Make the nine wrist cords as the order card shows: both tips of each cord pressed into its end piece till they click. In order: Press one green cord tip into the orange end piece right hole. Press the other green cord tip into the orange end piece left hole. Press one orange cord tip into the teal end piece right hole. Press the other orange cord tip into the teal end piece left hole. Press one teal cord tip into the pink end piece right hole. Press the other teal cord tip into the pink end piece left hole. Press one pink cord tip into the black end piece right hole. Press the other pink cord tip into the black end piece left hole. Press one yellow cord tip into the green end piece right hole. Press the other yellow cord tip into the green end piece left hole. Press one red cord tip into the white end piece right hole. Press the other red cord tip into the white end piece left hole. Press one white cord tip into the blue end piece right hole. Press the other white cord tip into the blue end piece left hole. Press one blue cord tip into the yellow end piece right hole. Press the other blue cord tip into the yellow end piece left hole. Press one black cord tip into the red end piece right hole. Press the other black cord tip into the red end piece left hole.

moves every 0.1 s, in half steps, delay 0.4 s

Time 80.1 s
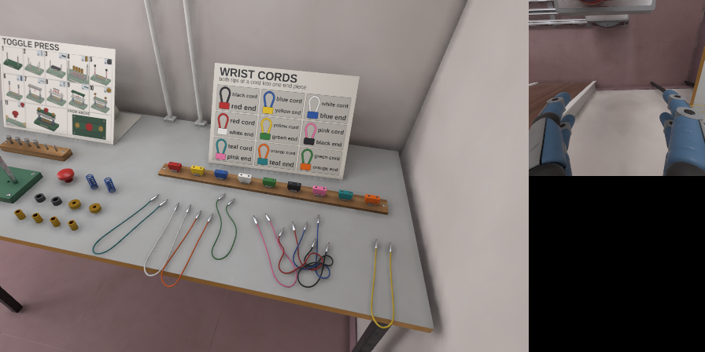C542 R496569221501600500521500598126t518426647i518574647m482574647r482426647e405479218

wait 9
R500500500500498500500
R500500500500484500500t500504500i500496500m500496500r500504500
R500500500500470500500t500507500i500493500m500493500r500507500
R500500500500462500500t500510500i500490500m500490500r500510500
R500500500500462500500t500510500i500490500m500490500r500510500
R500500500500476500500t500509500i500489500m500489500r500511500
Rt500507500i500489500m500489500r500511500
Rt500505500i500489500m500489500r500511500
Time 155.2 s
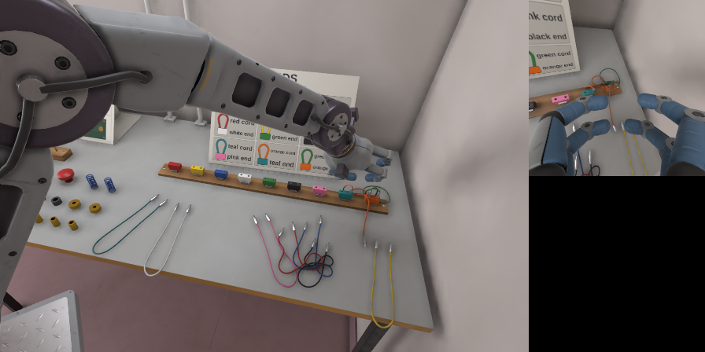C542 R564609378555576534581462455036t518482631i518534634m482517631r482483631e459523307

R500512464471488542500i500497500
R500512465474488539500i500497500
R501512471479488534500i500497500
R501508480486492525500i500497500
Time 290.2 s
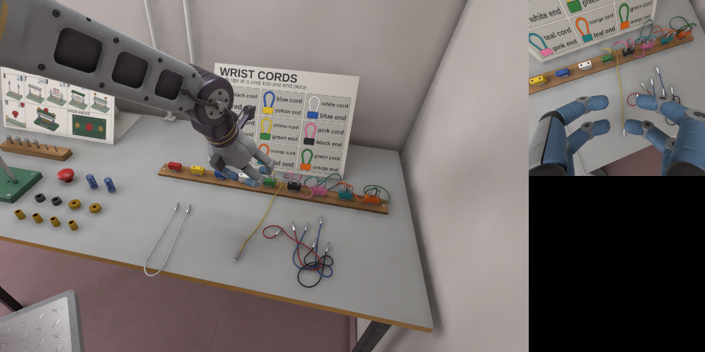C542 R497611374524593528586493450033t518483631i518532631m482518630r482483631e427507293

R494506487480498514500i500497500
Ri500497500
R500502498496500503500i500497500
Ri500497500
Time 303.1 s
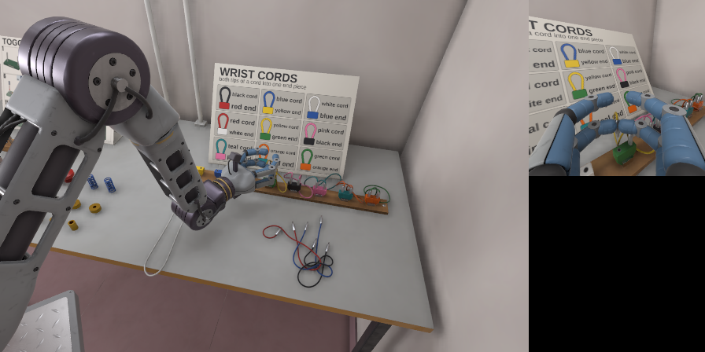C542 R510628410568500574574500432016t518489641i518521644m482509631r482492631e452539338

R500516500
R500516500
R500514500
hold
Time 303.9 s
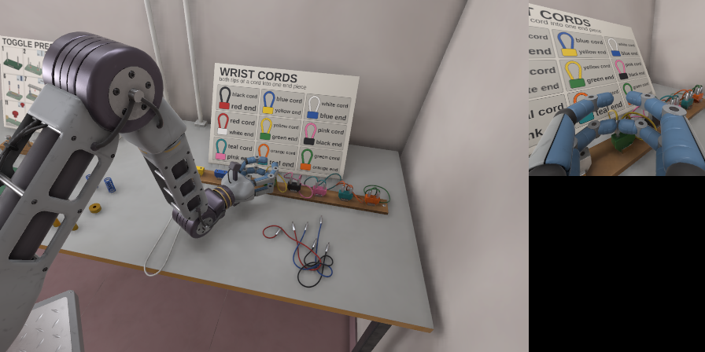C542 R510635410568500573573500432016t518489641i518521644m482509631r482492631e454544342

R500514500
R500520500
R500522500
R500522500
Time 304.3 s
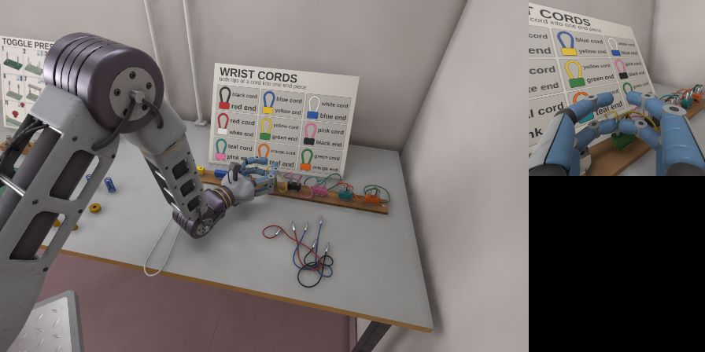C542 R510635410568500573573500432016t518489641i518521644m482509631r482492631e454544342

hold
hold
hold
hold
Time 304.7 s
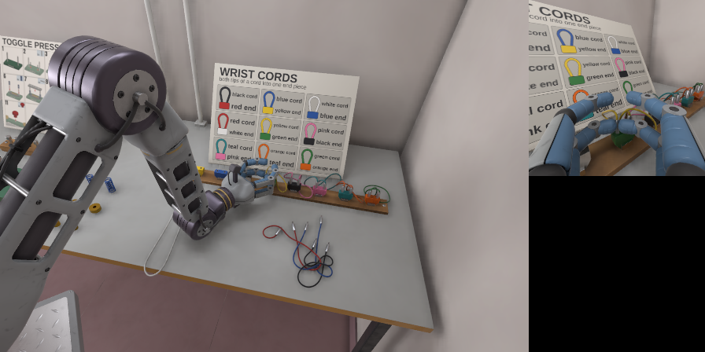C542 R510637410568500573573500432016t518489641i518521644m482509631r482492631e455546343

hold
hold
hold
hold
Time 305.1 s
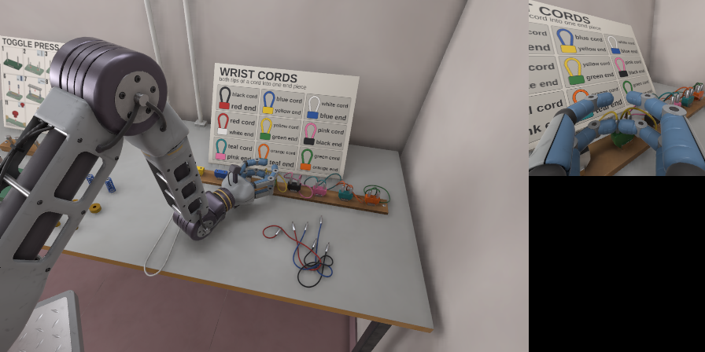C542 R510637410568500573573500432016t518489641i518521644m482509630r482492631e455546343

hold
hold
hold
R500508500t500501500i500503502m500475481r500525481
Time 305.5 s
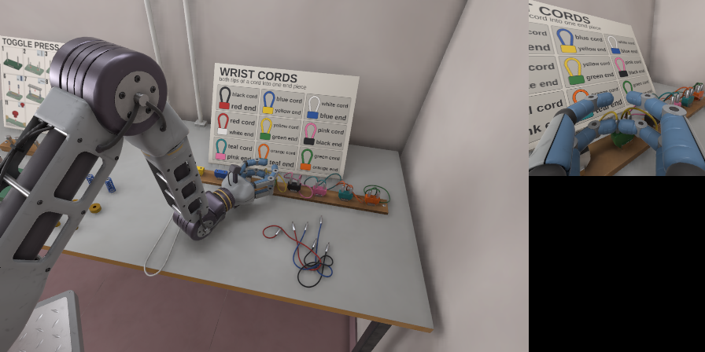C542 R510637410568500573573500432016t518489641i518521644m482509630r482492631e455546343

R500500500i500501501m500488493r500512493
R500498500t500499500i500499500m500499500r500501500
Ri500499500m500501500r500499500
Rt500498500
Rt500498500i500501501m500501500r500499500
R500500500t500497499i500504501m500503500r500497500
R495498497t500495497i500512502m500508500r500492500
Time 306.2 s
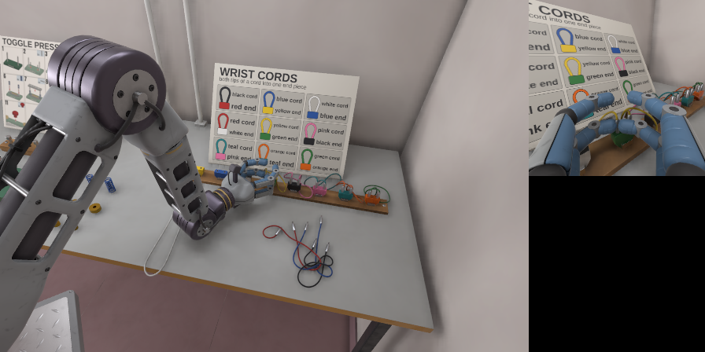C542 R510637409568501573573500432017t518489641i518522645m482509631r482492632e455545343

R487496486t500496494i500518502r500490499
R480492479t500496493i500519501m500505500r500494499
R485488484502500500500t500498494i500514500
R495482495504500497500t500499496i500508499
R500476500504500497500t500501498
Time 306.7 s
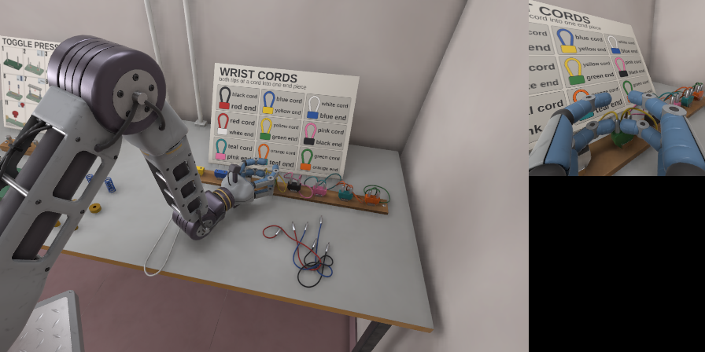C542 R510637409568500573573500432024t518485640i518525646m482513631r482488631e455545343

R500468500501500496500t500501499
R502462500495500493500t500501499i500500499r500501500
R506462499486500488500i500499499
R512464498466498477500i500498499
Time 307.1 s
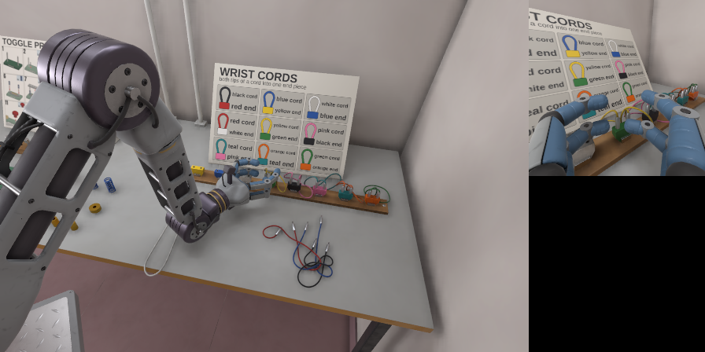C542 R507634406568499573573500432046t518482632i518544647m482517631r482482631e453543342

R516466497448498468500i500497498
R521468494437496466500i500497497
R525472494435496464500i500497496
R529476493435492464500i500498496
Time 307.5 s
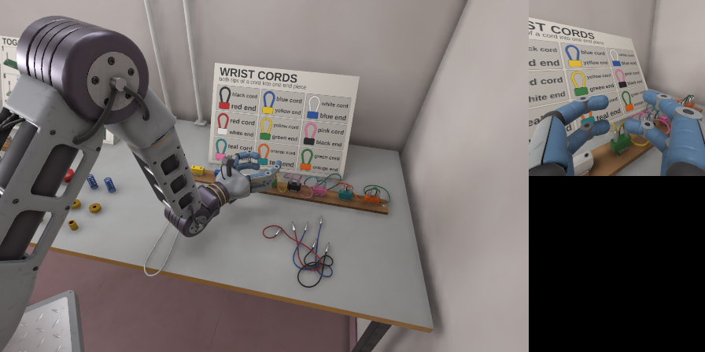C542 R508627406568498573573494432046t518483631i518545646m482517631r482483630e451538338

R532480495437490466500i500498496
R535480492437488466500i500498496
R533482492435484466500i500498496
R533484492435482466500i500498496
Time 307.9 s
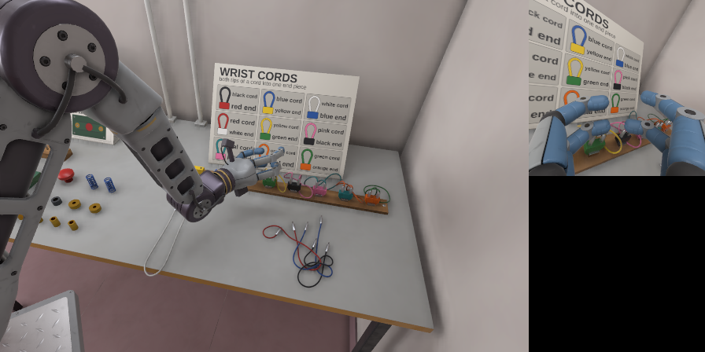C542 R512621405568512573568452444041t518483631i518541643m482517631r482483630e448528328

R535486494438478468500i500497496
R535486494438476470500i500497496
R537486492438474470500i500497496
R533488492438470470500i500498496
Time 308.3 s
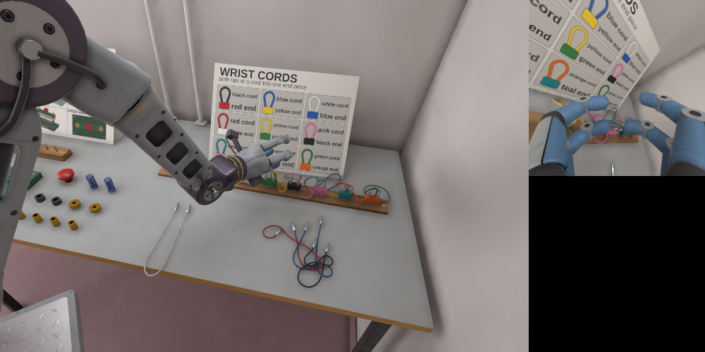C542 R518618404567527569555419478038t518483631i518537638m482517631r482483630e446522319

R535490490438468472500i500498497
R534490486441466474500i500498498
R534492484441462474500i500497499
R531496478437456466500i500497500
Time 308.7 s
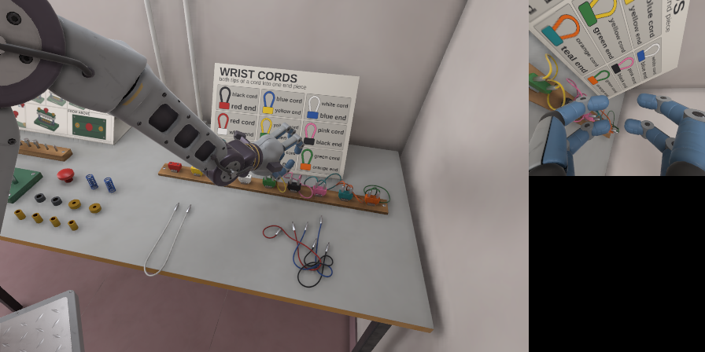C542 R525615402564542565535409524035t518483631i518534633m482517631r482483630e445519314

R524498476439452462500i500497500
R517500471446460481500i500497500
R511504468454470504500i500497500
R504506467452466504500i500497500
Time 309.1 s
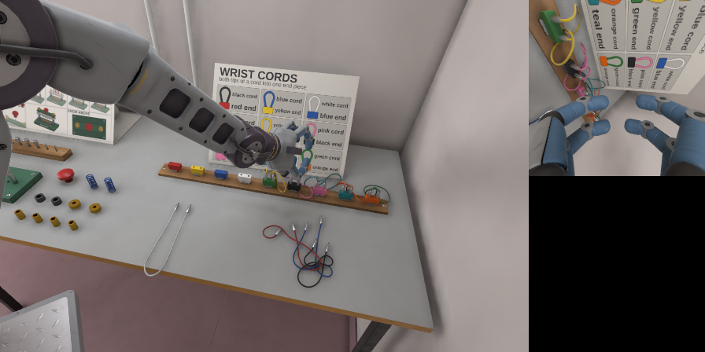C542 R532614400559556559507424565032t518483631i518531630m482517631r482483630e446518311

R499508470448450493500i500497500
R493510473445438489500i500497500
R491512471448436493500i500497500
R489512471451436496500i500497500
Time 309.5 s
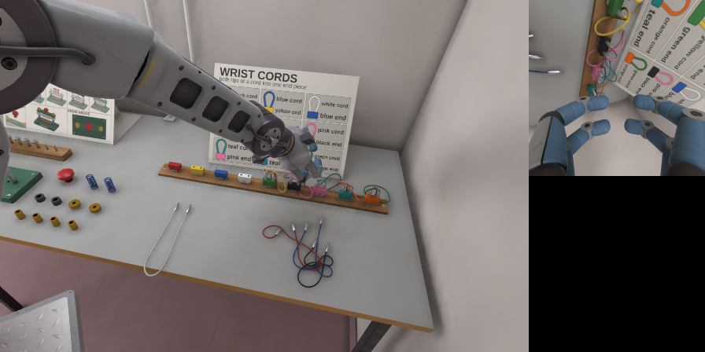C542 R536614394552569550477455586029t518483631i518528630m482517631r482483630e448517308

R487512472453436500500i500497500
R487514472456432503500i500496500
R487514472458430505500
R487512472463430508500i500497500
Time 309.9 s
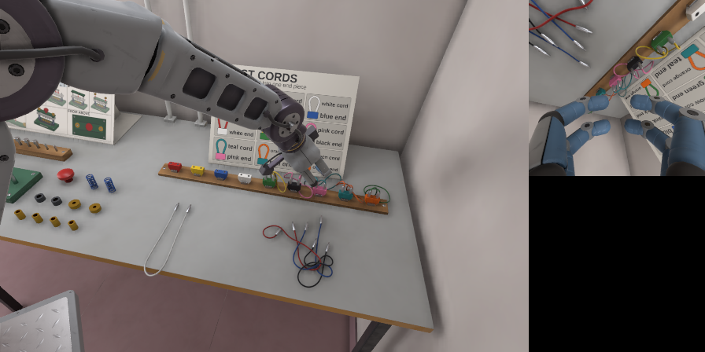C542 R535617388538584539442489581025t518483631i518524630m482517631r482483630e450518308

R485514472466428512500i500497500
R487514474470432513500
R488512478474438515500
R491508485484456511500
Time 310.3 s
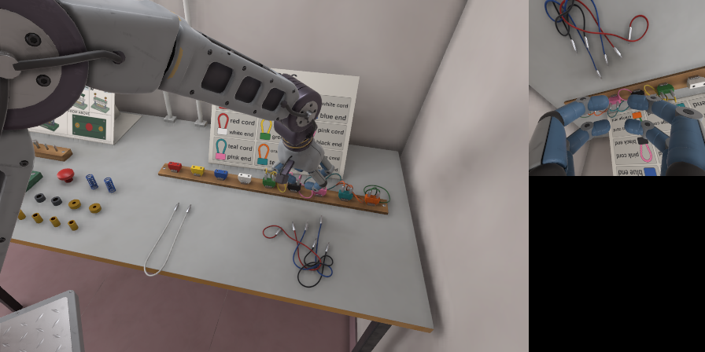C542 R531620381522594525411508546021t518483631i518521630m482517631r482483630e453520309

hold
R500500498498496502500
R500500500
hold
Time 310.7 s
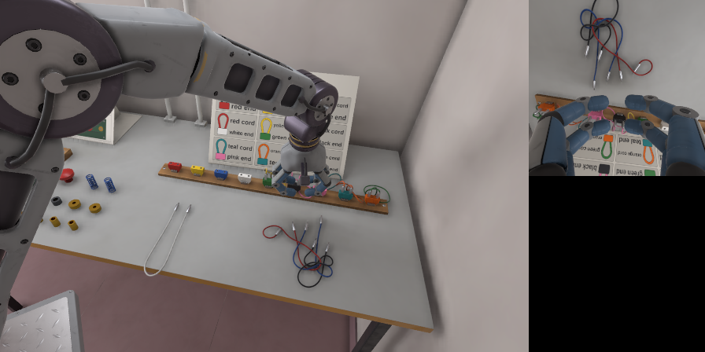C542 R528622376505599511400506498019t518483631i518518630m482517631r482483630e458525313

R498500500498498500500
R498502498496492503500
R497502496497486505500
R499502496
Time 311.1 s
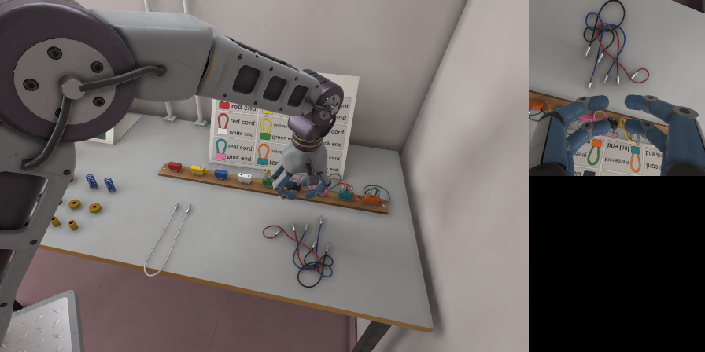C542 R528623375502600508401502489019t518483631i518518630m482517631r482483630e459526313

R500502498498496500500
hold
R500500500
hold
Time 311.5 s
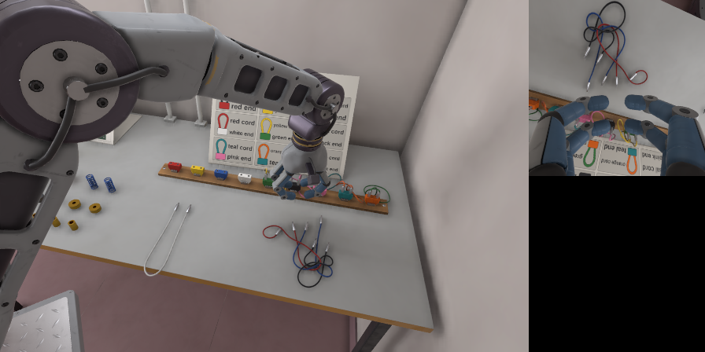C542 R527623374500600506401501484019t518483631i518518630m482517631r482483630e460526314

hold
hold
R498508498502508500500
R493516497506518499500
R485532496510534496500
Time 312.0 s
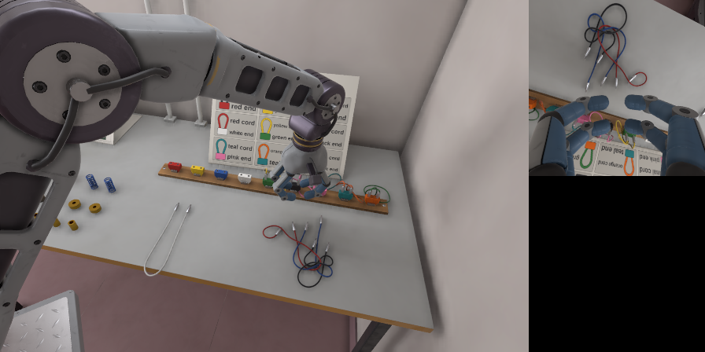C542 R527623374499600505402500483019t518483631i518518630m482517631r482483630e460527314

R481544495513550494500
R477554494515558495500
R478554492517558495500
R478556492516554497500
R481554493512546498500
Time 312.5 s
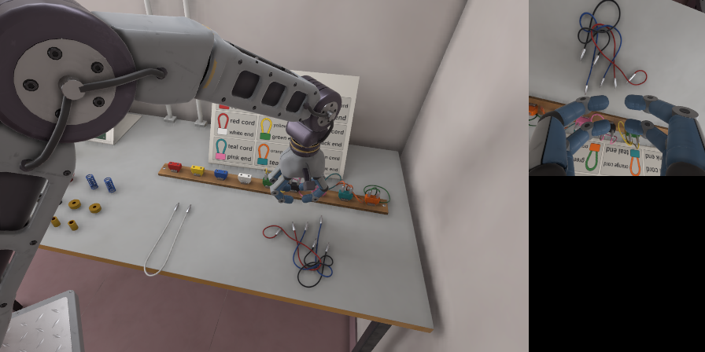C542 R526627373501600509400502495019t518483631i518518630m482517631r482483630e459525313

R487556496506532501500
R491554497503520504500
R498542498501510504500
R500528500498504502500
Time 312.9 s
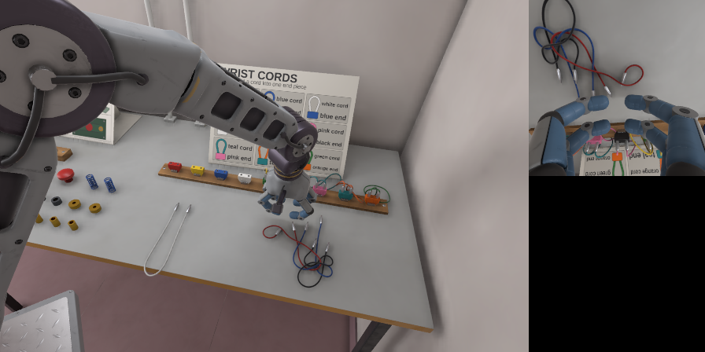C542 R522637372510598518406503534019t518483631i518518630m482517631r482483630e456523311

R500522500
R498524500
R500524500
R500520500
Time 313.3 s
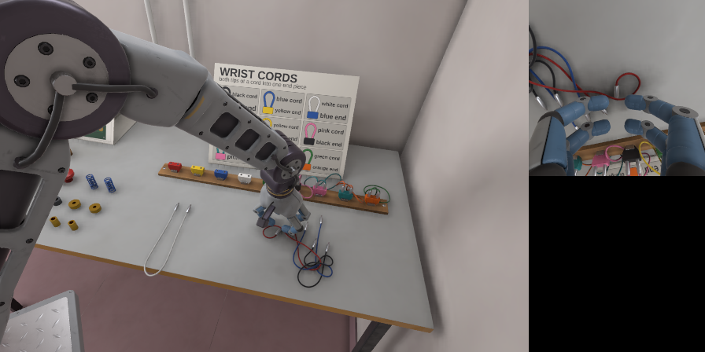C542 R520648372511598519413500550019t518483631i518518630m482517631r482483630e459525313

R500512500
hold
Ri500500501
hold
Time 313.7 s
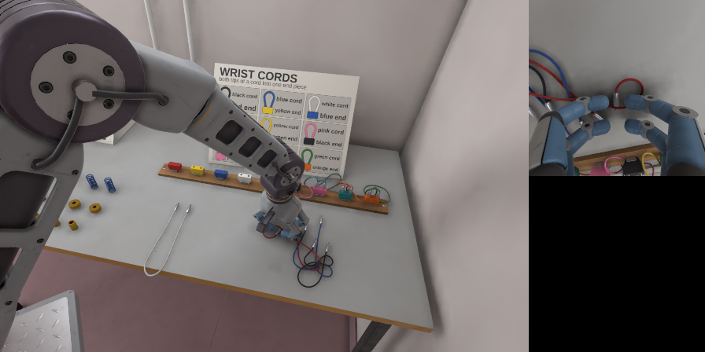C542 R520653372511598518413500550019t518483631i518518630m482517631r482483630e461527315

Rt500499501
Rt500502501i500498501m500496500r500503500
Rt500504501i500496501m500495500r500505500
Rm500495500
Rt500503501i500496501m500495500r500505500
Rt500503501i500496501m500495500r500505500
Ri500496501m500495500r500505500
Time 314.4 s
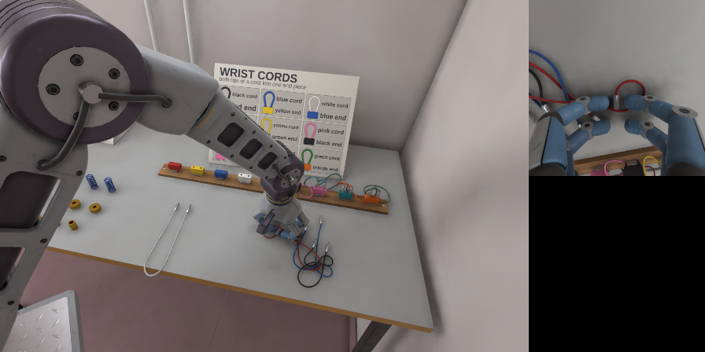C542 R520654372511598518413500550018t518483630i518517630m482517631r482483630e461528316

Rt500503501i500496501m500495500r500505500
Rt500503501i500496501m500495500r500505500
Rt500499500i500499500m500499499r500501499
Rt500500499i500496498m500496497r500503497
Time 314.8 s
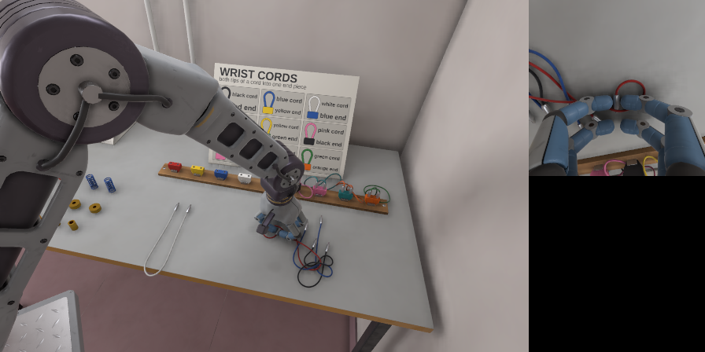C542 R520654372511598518413500550008t518488630i518512630m482511631r482489631e461528316

Rt500502498i500495497m500495496r500505496
hold
Rt500503499i500495498m500494497r500505498
Rm500495497
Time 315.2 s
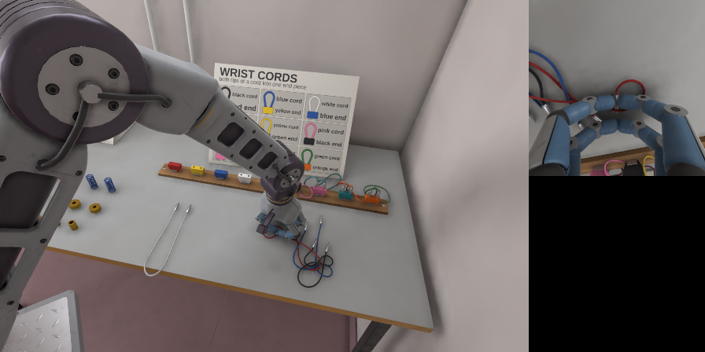C542 R520653372511598518413500550003t518490630i518510631m482507631r482493631e461528316

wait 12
R500500498
R500494498
R500490500
Rm500495498
Rt500502499i500497499m500497499r500503499
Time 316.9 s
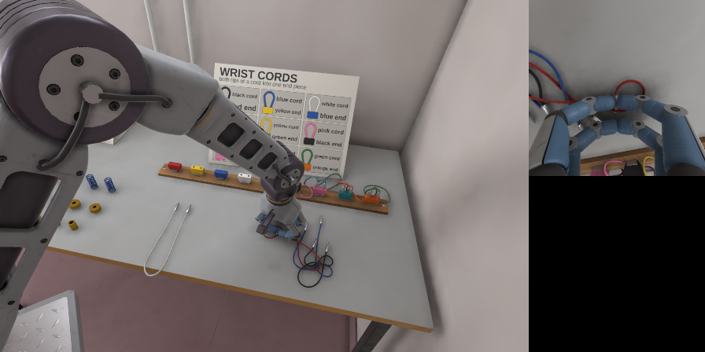C542 R520654372511598518413500550002t518490629i518509629m482506630r482494630e461528316

Ri500498499
Rt500502500
R500498498500502500500t500502499i500496498m500496498r500504498
R501492494500510500500t500503498i500495497m500495497r500505497
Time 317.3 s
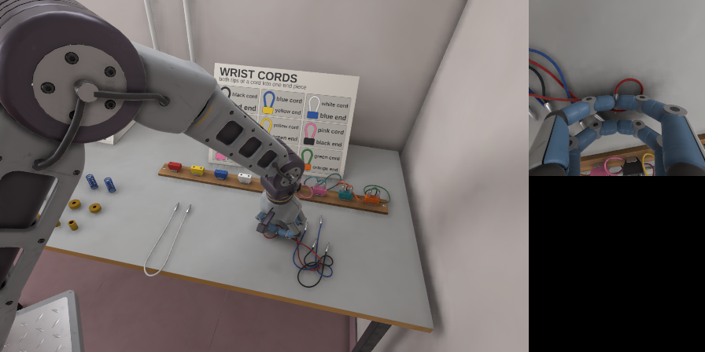C542 R520652372511598518413500550002t518490630i518508630m482506630r482494630e460527315

R504486489500524500500t500503498
R507486481500548500500i500494497m500494497r500506497
R507492470500570500500
R508496464500582500500t500504498
